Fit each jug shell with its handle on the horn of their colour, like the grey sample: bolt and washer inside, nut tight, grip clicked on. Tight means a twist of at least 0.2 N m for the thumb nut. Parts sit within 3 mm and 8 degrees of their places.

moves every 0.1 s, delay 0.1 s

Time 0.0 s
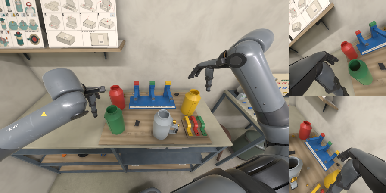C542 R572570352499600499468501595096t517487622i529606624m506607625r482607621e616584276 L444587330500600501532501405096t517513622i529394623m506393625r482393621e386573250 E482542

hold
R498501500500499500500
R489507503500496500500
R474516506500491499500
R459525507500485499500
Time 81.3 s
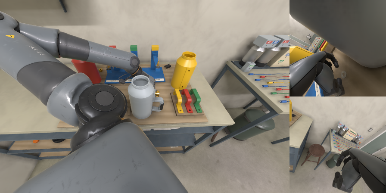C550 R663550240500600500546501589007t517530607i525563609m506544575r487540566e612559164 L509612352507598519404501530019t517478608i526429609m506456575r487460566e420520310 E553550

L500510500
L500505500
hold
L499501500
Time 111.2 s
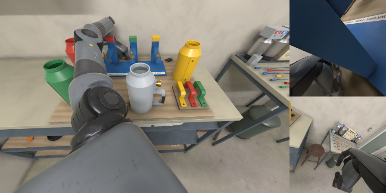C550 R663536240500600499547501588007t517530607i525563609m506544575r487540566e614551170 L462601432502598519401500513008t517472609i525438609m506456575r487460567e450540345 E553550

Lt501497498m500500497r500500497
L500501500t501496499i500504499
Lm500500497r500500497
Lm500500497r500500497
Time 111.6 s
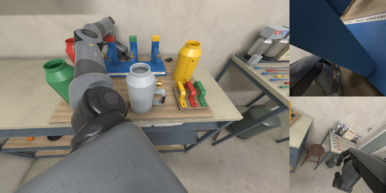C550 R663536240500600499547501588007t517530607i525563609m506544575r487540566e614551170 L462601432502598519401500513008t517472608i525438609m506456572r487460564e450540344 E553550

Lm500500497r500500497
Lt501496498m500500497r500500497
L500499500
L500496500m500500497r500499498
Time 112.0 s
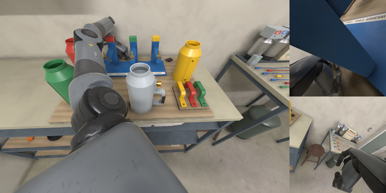C550 R663536240500600499547501588007t517530607i525563609m506544575r487540566e614551170 L462601432502598519401500513008t517472608i525438609m506456568r487460560e450540344 E553550

L500487500
L501476499
L503466497
L504458495500501500500
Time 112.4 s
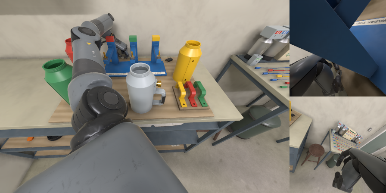C550 R663536240500600499547501588007t517530607i525563609m506544575r487540566e614551170 L462594431502598519401500513008t517472608i525438609m506456566r487459559e448536342 E553550

L504452494
L505449493500501500500
L507448492500502500500
L508448491499502500500
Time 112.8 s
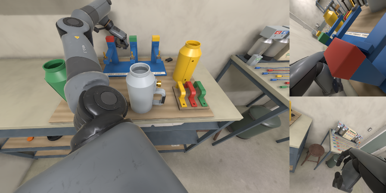C550 R663536240500600499547501588007t517530607i525563609m506544575r487540566e614551170 L464573428502598519401500514008t517472608i525438609m506456566r487459559e445529339 E553550

L511453486499503500500
L516459480500504500500
L520467473500506500500
L525477466499507500500
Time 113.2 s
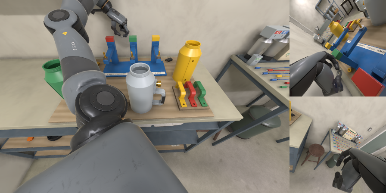C550 R663536240500600499547501588007t517530607i525563609m506544575r487540566e614551170 L470554421503598519402499520008t517472608i525438609m506456566r487459559e440525334 E553550

L528488460499509500500
L529495457499510499500
L526499454499511499500e479495478
L523501453499513499500e482497479
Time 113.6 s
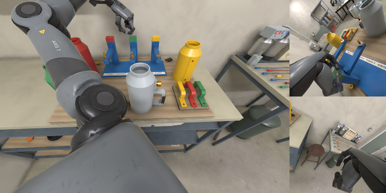C550 R663536240500600499547501588007t517530607i525563609m506544575r487540566e614551170 L481549404505598518405499532008t517472608i525438609m506456566r487459559e430521324 E553550

L515501453499514499500
L504501453499516499500
L491501457499517499500
L477501464499517499500
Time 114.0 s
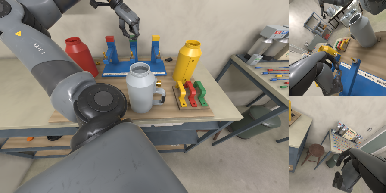C550 R663535240500600499547501588007t517530607i525563609m506544575r487540566e614550170 L486549384509598517415499552008t517472608i525438609m506456566r487459559e423519314 E553550

L464501472499517499500
L455501480499516499500
L451502486499515499500
L452504491499513499500
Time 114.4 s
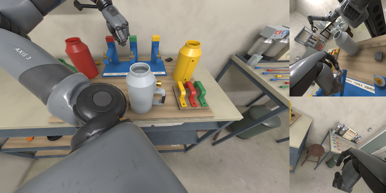C550 R663535240500600499547501588007t517530607i525563609m506544575r487540566e614550170 L470549373514598514429500571008t517472608i525438609m506456566r487459559e418519306 E553550

L459507495500510500500
L470510497500507500500
L482510499500504500500
L493509500
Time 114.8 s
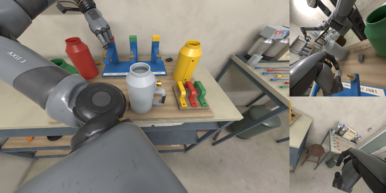C550 R663535240500600499547501588007t517530607i525563609m506544575r487540566e614550170 L455553370516598512439500579008t517472608i525438609m506456566r487459559e416520303 E553550

L498506500
hold
hold
hold
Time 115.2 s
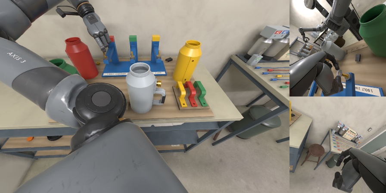C550 R663535240500600499547501588007t517530607i525563609m506544575r487540566e614550170 L454555370516598512440500580008t517472608i525438609m506456566r487459559e416521302 E553550

L500501501
L500503501
L500505501
L500507500499500499500
L499510500t501497499i500505497m500500499r500499499
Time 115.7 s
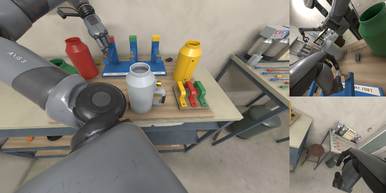C550 R663535240500600499547501588007t517530607i525563609m506544575r487540566e614550170 L454557370517598512440500580008t517472608i525438609m506456566r487459559e416521303 E553550

L499512500
L500513500
L500513500t501498499i500503499m500500501r500500501
L500510500m500500502r500501502
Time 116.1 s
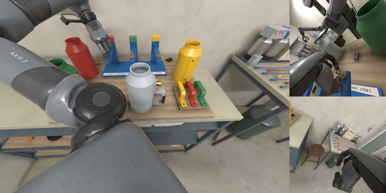C550 R663535240500600499547501588007t517530607i525563609m506544575r487540566e614550170 L454562370517598512440501580008t517472608i525439608m506456565r487458558e416521302 E553550

L500507500m500500503
Lr500501502
hold
hold
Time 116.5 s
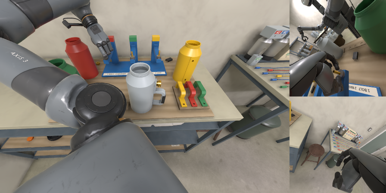C550 R663535240500600499547501588007t517530607i525563609m506544575r487540566e614550170 L454564371517598512440501580008t518472608i525439609m506456568r487459561e416521302 E553550

Lt500499499i500502499
Lt499500500i500501500r500500499
Lt500501500i500499500
Lt500502500i500498500
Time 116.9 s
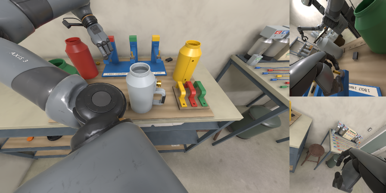C550 R663535240500600499547501588007t517530607i525563609m506544575r487540566e614550170 L454564371517598512440501580008t517472608i525439609m506456568r487459560e416521302 E553550

Lt500503500i500497500
Lt500506500i501492500m500500503r500500503
Lt500504500m500500505r500501505
Lt500502500m500500505r500501505
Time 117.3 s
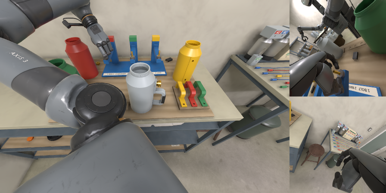C550 R663535240500600499547501588007t517530607i525563609m506544575r487540566e614550170 L454564371517598512440501580017t517478608i526432609m506456571r487459562e416521302 E553550

Lm500500504r500500504
Lr500500502
L499498499
L499493499
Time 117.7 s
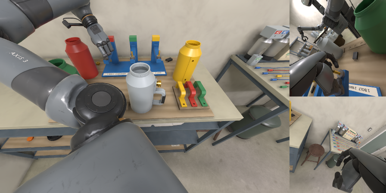C550 R663535240500600499547501588007t517530607i525563609m506544575r487540566e614550170 L454564370517598512440501580018t517478608i526430609m506456574r487460566e416521302 E553550

L498485499
L497478498
L497478498
L498483498
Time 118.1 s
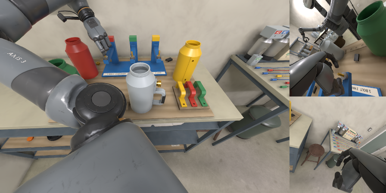C550 R663535240500600499547501588007t517530607i525563609m506544575r487540566e614550170 L453556370517598512440501580018t517478608i526430609m506456575r487460566e416521302 E553550

L499490499
L499496500
hold
hold
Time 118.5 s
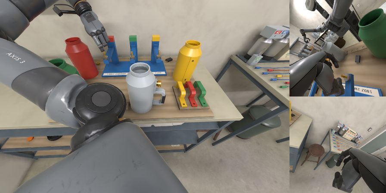C550 R663535240500600499547501588007t517530607i525563609m506544575r487540566e614550170 L452553369517598512440501580018t517478608i526430609m506456575r487460566e416521302 E553550

hold
L505495500499499500500
L512490501499497500500
L524486503498493501500
L536483503497489501500
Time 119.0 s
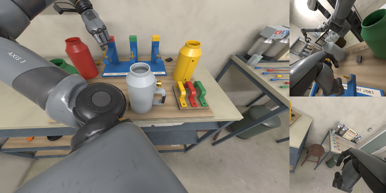C550 R663535240500600499547501588007t517530607i525563609m506544575r487540566e614550170 L456551370516598511437502578018t517478608i526430609m506456575r487460566e417520304 E553550

L546483504497486501500
L552485505497485500500
L555486505497484500500
L555488505497484501500
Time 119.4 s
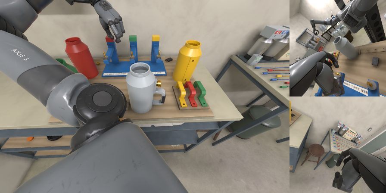C550 R663535240500600499547501588007t517530607i525563609m506544575r487540566e614550170 L476543372513599509422505563018t517478608i526430609m506456575r487460566e421518309 E553550

L555488505497483501500
L556488505497483500500
L556489505497483500500
L556490505498483501500
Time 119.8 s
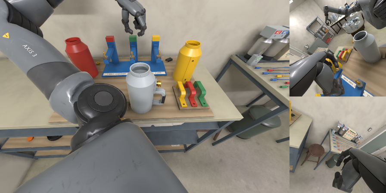C550 R663535240500600499547501588007t517530607i525563609m506544575r487540566e614550170 L500538374509599506409506542018t517478608i526430609m506456575r487460566e426518318 E553550

L556491505498483501500
L556492505498483501500
L556492505498483501500
L557493506498483501500
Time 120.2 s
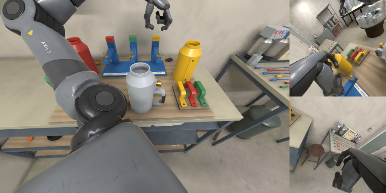C550 R663535240500600499547501588007t517530607i525563609m506544575r487540566e614550170 L524534376505600503402505518018t517478608i526430609m506456575r487460566e437521331 E553550

L557495506499483501500
L556496505499483501500
L552499505499484502500e541508522
L546501504500486502500
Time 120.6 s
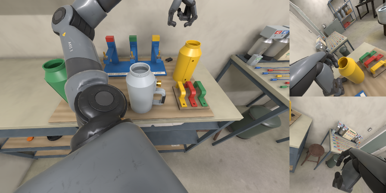C550 R663535240500600499547501588007t517530607i525563609m506544575r487540566e614550170 L548532377503600500400503493018t517478608i526430609m506456575r487460566e454527343 E553550

L534502503500490501500
L521503503500494500500
L509502502501497500500
hold
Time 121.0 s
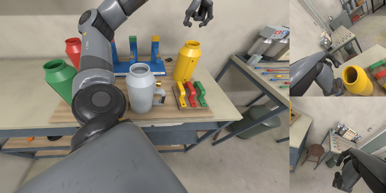C550 R663536240500600499547501588007t517530607i525563609m506544575r487540566e614551170 L560533379501600499402500480018t517478608i526430609m506456575r487460566e463528346 E553550

hold
hold
L500500500
R500495500e500495499 L500495500e500495500
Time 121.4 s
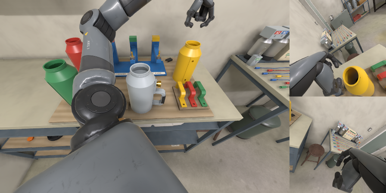C550 R663536240500600499547501588007t517530607i525563609m506544575r487540566e614551170 L561533379501600500402501480018t517478608i526430609m506456575r487460566e463528346 E553550

R500487500e500487499 L500487500e500487500
R499479500e500480500 L500479500e500480500
R499475500e500477500 L499475500e500477500
R500475500e500476500 L499476500e500476500
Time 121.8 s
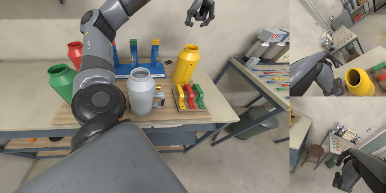C550 R663535240500600499547501588007t517530607i525563609m506544575r487540566e614550170 L561532379501600500402501480018t517478608i526430609m506456575r487460566e464528346 E553550

R500480500e500479498 L500480500e498478500
R500488500e499487498 L500488500e499486500
Le500495500
hold
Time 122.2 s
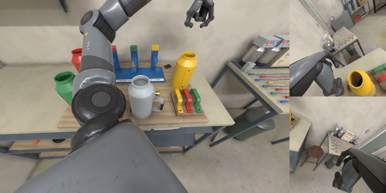C550 R663536240500600499547501588007t517530607i525563609m506544575r487540566e614551169 L561533379500600500402500480018t517478608i526430609m506456575r487460566e463528346 E553550

L501499500
hold
hold
Li500499502m500500501
Lt500504507i500493509m500499510
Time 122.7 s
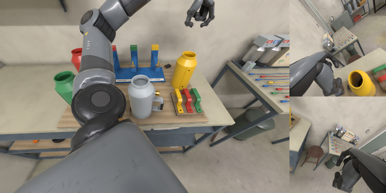C550 R663535240500600499547501588007t517530607i525563609m506544575r487540566e614550169 L561533379501600500402501480018t517478608i526430609m506456575r487460566e463528346 E553550

R500500500 Lt499516514i501480515m500489531
Lt500529514i502473513m500460546
Lt500528507i502474504m500447538
Lt501520500m500454519
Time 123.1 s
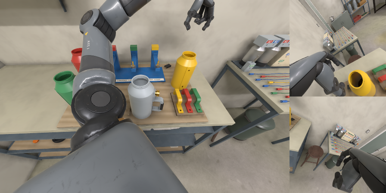C550 R663536240500600499547501588007t517530607i525563609m506544575r487540566e614550169 L561533379501600500402501480063t517499623i528405625m506434616r487460566e463528346 E553550

Li501493498m500470502
Lt500504499m500486499
hold
hold
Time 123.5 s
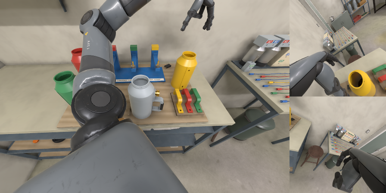C550 R663536240500600499547501588007t517530607i525563609m506544575r487540566e614550169 L561533379501600500402501480096t517513622i529394623m506394625r487460566e463528346 E553550

L499500500t500498501i500501501m500501500
L495500503t500487502i499511502m500506500
L488500508499500500500t500482502i498517502m500512500
L478502514498499499500m500512500
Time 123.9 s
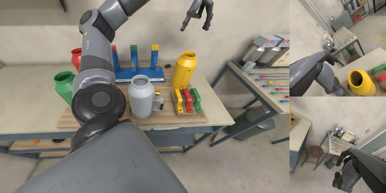C550 R663536240500600499547501588007t517530607i525563609m506544575r487540566e614550169 L558533380500600500402500480083t517502624i528405625m506400625r487460566e462528346 E553550

L469505520t500490500i499510500m500512500
L461509524498500499500t500490500i499509500m500512500
L457513526498500500500t500486500i499509500m500512500
L456516527498500500500t500488500i499510500m500512500
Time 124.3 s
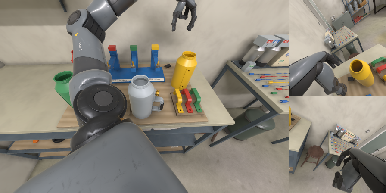C550 R663535240500600499547501588007t517530607i525563609m506544575r487540566e614550169 L543537390502600497402501479055t517488624i527418625m506415625r487460566e452527342 E553550

L457517527497500500500i499509500m500512500
L457517527t500499499i500502499m500502499
L458518527498499500500i500503500m500501500
L458519527498499499500t500501500i500503500m500501500
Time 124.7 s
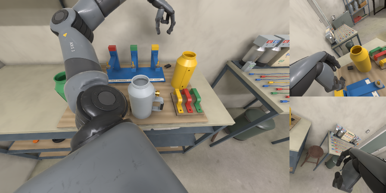C550 R663536240500600499547501588007t517530607i525563609m506544575r487540566e614550169 L524545402503600494402501479041t517481623i526424625m506423624r487460566e445526338 E553550

L457520526497500499500t500496500i500505500m500504500r500500499
L457520526t500498500i500501499r500500501
L458520527498500500500t500496500i500501500r500499500
L458520526498499500500t499500500i500499500r500500501
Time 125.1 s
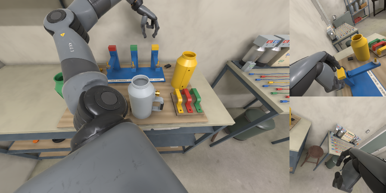C550 R663535240500600499547501588007t517530607i525563609m506544575r487540566e614550169 L506553413504599490402502478035t517479623i526428624m506426624r487460566e443527338 E553550

L460521525498499500500i500499500
L464525523498500500500t500501500
L469529520498500500500t500501500
L478532514
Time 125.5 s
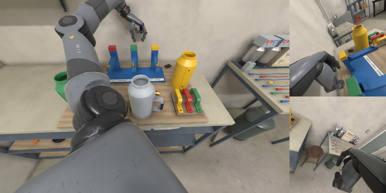C550 R663535240500600499547501588007t517530607i525563609m506544575r487540566e614550169 L490564423505599487403502478036t517479623i526427625m506427624r487460567e448532341 E553550

L486532508
L492531504e500504501
L497530501
L500530500
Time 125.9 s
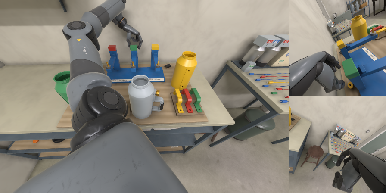C550 R663535240500600499547501588007t517530607i525563609m506544575r487540566e614550169 L486578425505599487403502478036t517480623i526427625m506427624r487460567e448534342 E553550

L500532500
L500533500
L500533500
L500530499
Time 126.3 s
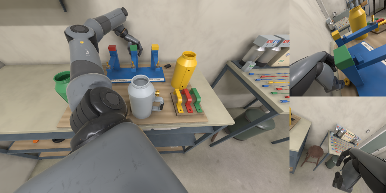C550 R663535240500600499547501588007t517530607i525563609m506544575r487540566e614550169 L486592425504599487403501478036t517480623i526427625m506427624r487460567e448538343 E553550

L500526499
L500519500
L500512500
hold
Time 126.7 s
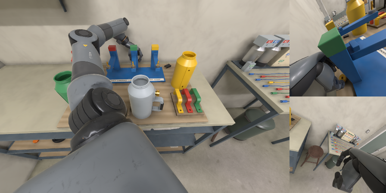C550 R663535240500600499547501588007t517530607i525563609m506544575r487540566e614550169 L486601425504599487403501478036t517480623i526427625m506427624r487460567e448541343 E553550

hold
L500499500
hold
L500500500
L500502500
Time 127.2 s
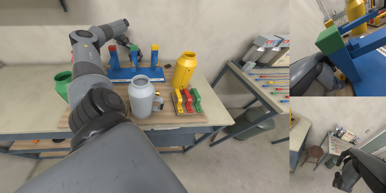C550 R663535240500600499547501588007t517530607i525563609m506544575r487540566e614550169 L486601425504599487403501478036t517480623i526427625m506427624r487460567e448541343 E553550

L501505500
L501510501
L501515502
L501516501
